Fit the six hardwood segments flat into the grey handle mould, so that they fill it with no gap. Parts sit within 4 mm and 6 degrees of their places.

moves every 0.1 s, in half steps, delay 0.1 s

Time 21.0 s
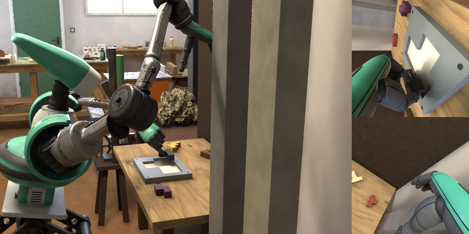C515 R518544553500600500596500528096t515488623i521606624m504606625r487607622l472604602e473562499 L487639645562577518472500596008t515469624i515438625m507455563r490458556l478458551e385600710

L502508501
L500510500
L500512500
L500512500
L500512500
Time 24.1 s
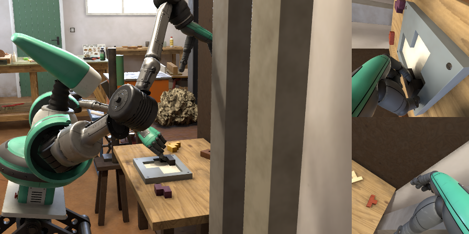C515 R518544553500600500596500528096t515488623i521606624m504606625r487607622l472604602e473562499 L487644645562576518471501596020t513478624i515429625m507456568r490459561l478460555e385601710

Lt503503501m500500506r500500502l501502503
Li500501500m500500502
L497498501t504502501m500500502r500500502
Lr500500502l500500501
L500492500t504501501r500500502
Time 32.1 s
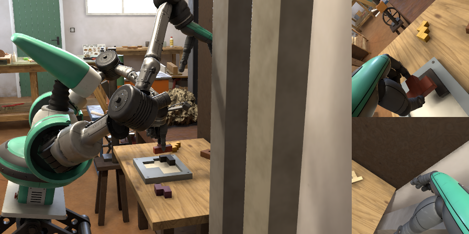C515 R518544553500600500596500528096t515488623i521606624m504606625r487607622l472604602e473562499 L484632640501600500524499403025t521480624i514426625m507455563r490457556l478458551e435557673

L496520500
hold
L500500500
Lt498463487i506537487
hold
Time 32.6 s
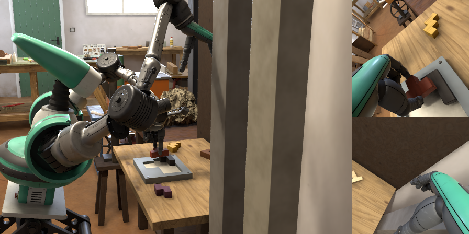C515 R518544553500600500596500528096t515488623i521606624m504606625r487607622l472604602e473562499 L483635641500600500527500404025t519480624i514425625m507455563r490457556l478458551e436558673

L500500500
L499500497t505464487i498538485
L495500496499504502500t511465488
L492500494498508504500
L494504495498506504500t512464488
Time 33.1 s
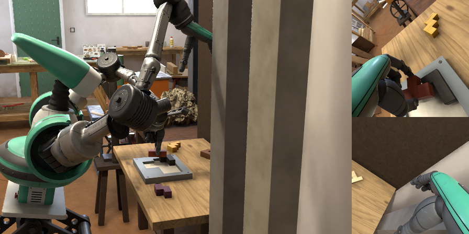C515 R518544553500600500596500528096t515488623i521606624m504606625r487607622l472604602e473562499 L483636641499600500526500403025t512480624i518425626m507455563r490457556l478458551e436558673

L497508496
L500512500t504463487
L500512500
L500512500
L501512503
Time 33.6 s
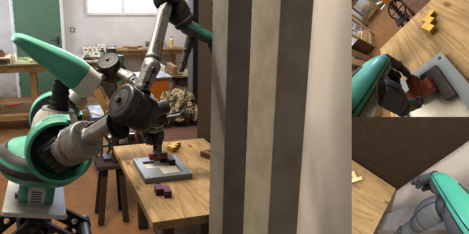C515 R518544553500600500596500528096t515488623i521606624m504606625r487607622l472604602e473562499 L482638640498600499524500403025t519481624i516425625m507455563r490457556l478458551e437559673

L501512503
L502510501t500463487
L500510500
L498510499
L497510501
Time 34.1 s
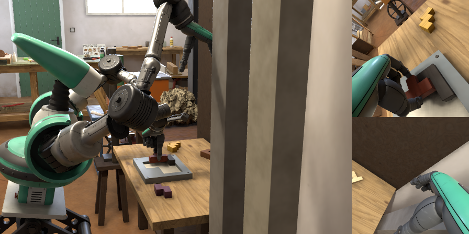C515 R518544553500600500596500528096t515488623i521606624m504606625r487607622l472604602e473562499 L483641641498600499524500403025t517480624i516425625m507455563r490457556l478458551e438561673

L499510502
L499508502
hold
hold
Lt501478495i502522495
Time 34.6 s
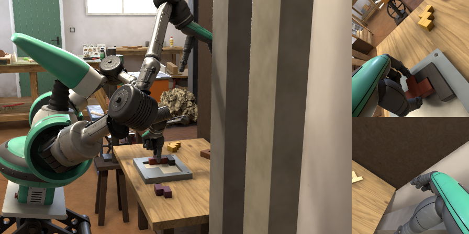C515 R518544553500600500596500528096t515488623i521606624m504606625r487607622l472604602e473562499 L483643641498600499524500403026t517481624i516425625m507455563r490457556l478458551e438561673

Lt500498500i500502500
Lt500501500i500499500
Lt500501500i500498500
Lt500501500i500498500
Lt500501499i500497500
Lt500508499i500491500m500501504r500501502l500501501
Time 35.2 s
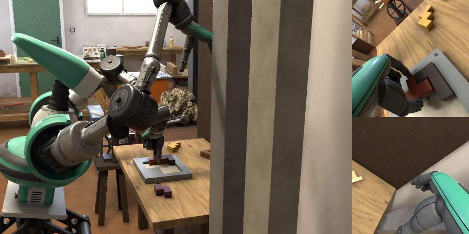C515 R518544553500600500596500528096t515488623i521606624m504606625r487607622l472604602e473562499 L483643641498600499524500403030t517484624i516423625m507455563r490457556l478458551e438561673

Lt499507500i500490500m500502507r500500504l501502505
Lt498504501i499491500m500502508r500501504l500501503
Li499494499m500500506r500503504l501502503
Lt499498500m500500504r500502504l501502503
L500498500i500502500r500501505
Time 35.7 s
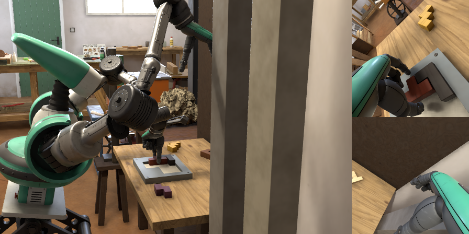C515 R518544553500600500596500528096t515488623i521606624m504606625r487607622l472604602e473562499 L483643641498600499524500403041t515490625i515411625m507457572r490460562l479461556e438561673

L500494500i500506501m499500502
L500488500i500506501l500500501
L500480500i500504500
L498468499501500498500l500499501
L500454487501510498500e486476491
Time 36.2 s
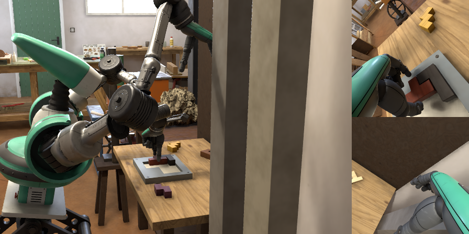C515 R518544553500600500596500528096t515488623i521606624m504606625r487607622l472604602e473562499 L483639641498600499524500403036t515489624i515418625m506457574r490460566l479462558e437560674

L503442460501526498500l500499501e488468479
L509446429501544498500e498470466
L511468406501558498500e511480457
L512488393499568497500e519488454
L511500392498574499500e520494457
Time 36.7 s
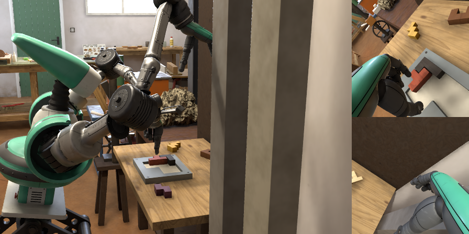C515 R518544553500600500596500528096t515488623i521606624m504606625r487607622l472604602e473562499 L485629623500600500484500401036t515489624i515418625m506457574r490460566l478461559e438554665

L511500397498576499500e516496461
L513502400500578500500e515500467
L513502400498578499500e515504472
L512504399498576499500e516506475
L509506396498574499500e517508473
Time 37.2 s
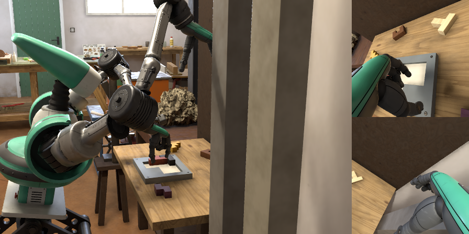C515 R518544553500600500596500528096t515488623i521606624m504606625r487607622l472604602e473562499 L487630596499600500426500433036t515489624i515418625m506457574r490460566l478461559e442554656

L510508394498572499500e521514470
L512514399498566499500e522518471
L510526417498554499500e524522472
L506534441498538499500e519520478
L503536470498520499500
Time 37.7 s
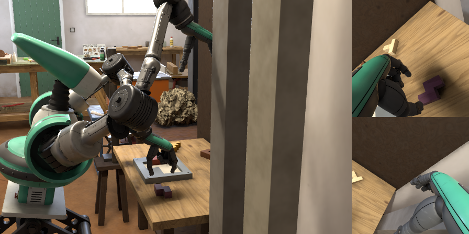C515 R518544553500600500596500528096t515488623i521606624m504606625r487607622l472604602e473562499 L489635574499600501402500478036t515489624i515418625m506457574r490460566l478461559e447558647

L503528493
L501514503
hold
hold
hold
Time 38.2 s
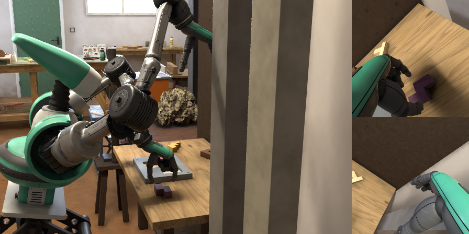C515 R518544553500600500596500528096t515488623i521606624m504606625r487607622l472604602e473562499 L489639573500600500402500481036t515489624i515418625m506457574r490460566l478461559e448560647

L501506498t500501500i500499500
L501514498
L499524497498500499500
L499528497
L498526499
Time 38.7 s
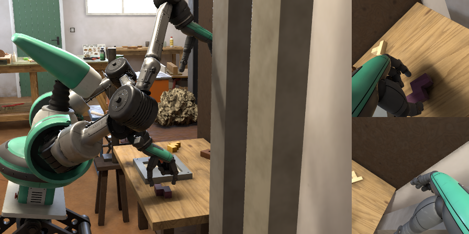C515 R518544553500600500596500528096t515488623i521606624m504606625r487607622l472604602e473562499 L489643572500600499402500481038t515489624i515417625m506457574r490460566l478461559e450562646

L500520500
L500512500
L500506500
hold
hold
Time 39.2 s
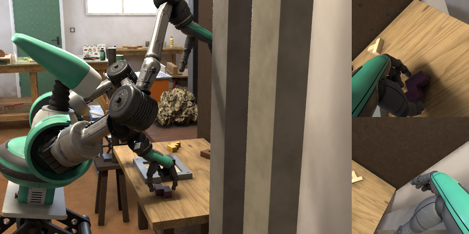C515 R518544553500600500596500528096t515488623i521606624m504606625r487607622l472604602e473562499 L489646572500600499402500481038t515489624i515417625m506457574r490460566l478461559e451563645

hold
Lt500495500i500505500
hold
Li500505500
Lt500496500i500505500
Li500505500
Lt500496500i500505500
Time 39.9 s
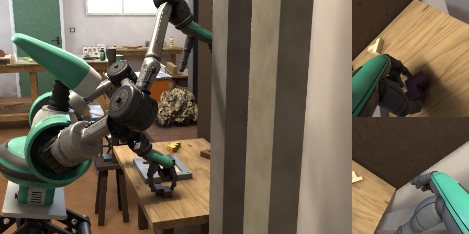C515 R518544553500600500596500528096t515488623i521606624m504606625r487607622l472604602e473562499 L489646572500600499402500481029t515484624i515424625m506457574r490460566l478461559e451563645

Lt501494499i501507499
Lt502479496i502520496m501500497r500500498l501500498
Lt503466490i504533489r500500497
Lt503463488i504536487m500500497r500500497l501500497
Lt504461487i506537486m500500497r500500497
Li498538485m500500497r500500497l501500498
L500490500t513464488i490536485m500500497r500500497l500499498
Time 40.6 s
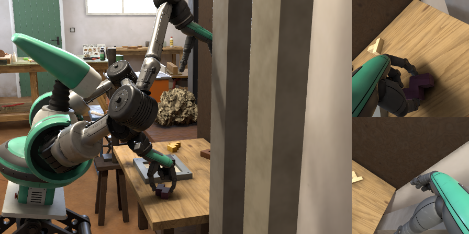C515 R518544553500600500596500528096t515488623i521606624m504606625r487607622l472604602e473562499 L489646572500600499402500481023t508479623i523427626m506457570r490460562l479461556e451563645

L499472502i503537486m500500497r500500497l500500498
L501446512i505536486m500500497l500500498e481474518
L503418530500498500500t504461486m500500497r500499497l500499498e469464538
L506420562500496500500e462470566
L508450601499494502500t500461486m500499498l500499498e458486595
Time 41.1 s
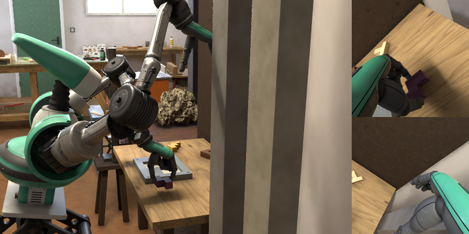C515 R518544553500600500596500528096t515488623i521606624m504606625r487607622l472604602e473562499 L490634576500600499402500480025t519482625i514427625m506457565r490460558l479460553e445557653

L512482629501494503500e452500608
L513496638502494501500m500499498r500499499l500499499e445510609
L513498637500494500500e438518604
L512496636500494500500e432522598
L510502624502494501500t500462487r499498499e437526583
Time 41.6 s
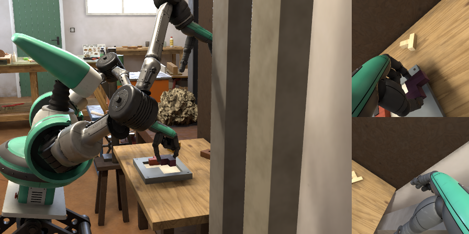C515 R518544553500600500596500528096t515488623i521606624m504606625r487607622l472604602e473562499 L494630609500600499403499475026t518482624i514427625m506455562r490458556l478458551e431560681

L506516605e450532565
L505530571502498501500e470528541
L504532533
L503524508
hold
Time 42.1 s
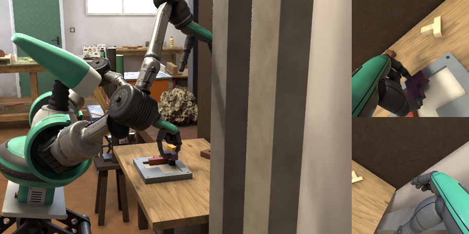C515 R518544553500600500596500528096t515488623i521606624m504606625r487607622l472604602e473562499 L495635628499600499404499473026t517482624i514426625m506455562r490457556l478458551e424566691

hold
Lt500462486
hold
L500500500500502500500
L501500498500508500500
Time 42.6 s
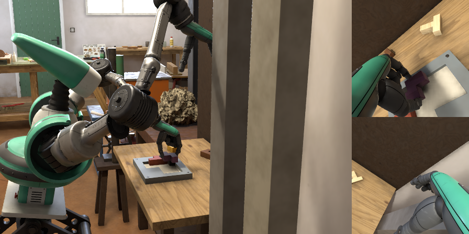C515 R518544553500600500596500528096t515488623i521606624m504606625r487607622l472604602e473562499 L495636628499600500404499473026t513482624i514427625m506455562r490457556l478458551e424566690

L500502500498510499500
L500506500
L499510502500502500500
L500512500
L499512502
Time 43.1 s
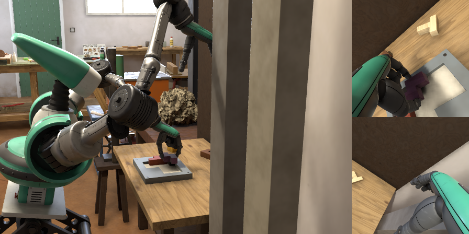C515 R518544553500600500596500528096t515488623i521606624m504606625r487607622l472604602e473562499 L495637628500600499402499478026t512482624i514427625m506455562r490457556l478458551e424568692

L499512502
L499512502
L499514502t505461487
L498516504
L500516504
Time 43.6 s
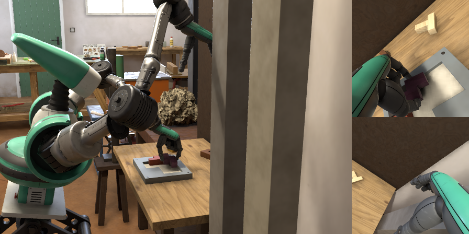C515 R518544553500600500596500528096t515488623i521606624m504606625r487607622l472604602e473562499 L496640627500600500402500478026t513482624i514427625m506455562r490457556l478458551e425569691

L499498502
L498488499
hold
hold
hold
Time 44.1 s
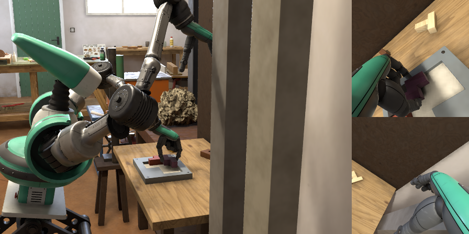C515 R518544553500600500596500528096t515488623i521606624m504606625r487607622l472604602e473562499 L495640628500600499402499478026t514482624i514427625m506455562r490457556l478458551e425569692

hold
L499498502497500501500
L498494504490500498500
L497490505482500496500
L497490507479500497500
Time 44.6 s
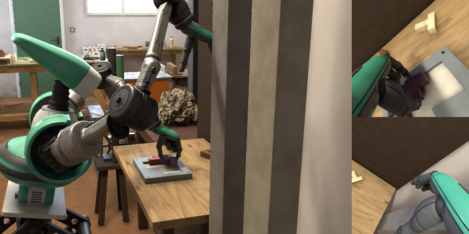C515 R518544553500600500596500528096t515488623i521606624m504606625r487607622l472604602e473562499 L495639628500600495402499478026t514482624i514427625m506455562r490457556l478458551e422571694

L500498504485496504500
L505506503491492514500
L506510501496494514500
L504510502
L503508504
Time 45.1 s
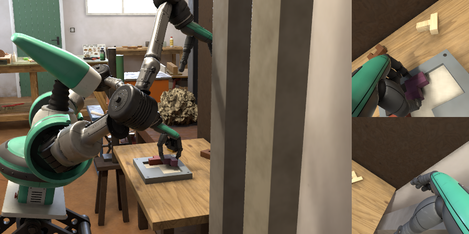C515 R518544553500600500596500528096t515488623i521606624m504606625r487607622l472604602e473562499 L496640628495599485404491475026t514482624i514427625m506455562r490457556l478458551e422573696

L503504504
L504504502502498496500
L498506499504498491500
L496508498503500488500e495496502
L497508501503500488500
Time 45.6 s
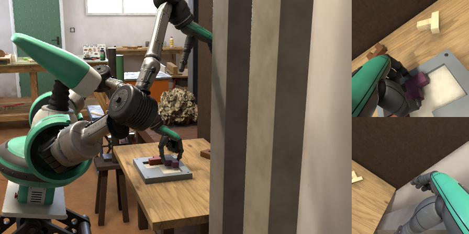C515 R518544553500600500596500528096t515488623i521606624m504606625r487607622l472604602e473562499 L496642629498599486404495474026t514482624i514427625m506455562r490457556l478458551e422573696

L497508501
L497506501
L500504500
hold
hold
